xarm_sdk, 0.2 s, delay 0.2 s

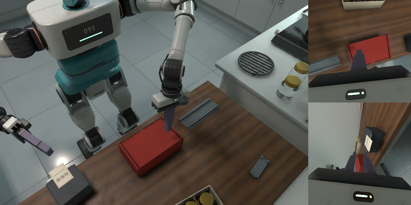R 379 -348 134, 89 40 -23, -24 -1 -97, 28. L 574 65 152, 16 -16 -98, -11 -98 14, 0. Base. Camera 942 -273 928, -50 37 -78, 60 80 0
right.set_servo_cartesian([378.8, -347.5, 134.0, -103.1, 4.9, -67.0])
right.set_gripper_position(187)
left.set_servo_cartesian([573.8, 64.8, 152.1, 171.9, -9.8, -5.2])
left.set_gripper_position(0)
base.move(0.0, 0.0, 0.0)

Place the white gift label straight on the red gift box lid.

right.set_servo_cartesian([376.1, -361.3, 130.7, -102.6, 3.4, -69.0])
left.set_servo_cartesian([574.2, 64.8, 151.8, 171.9, -9.8, -5.2])
base.move(0.2, -0.1, 0.0)
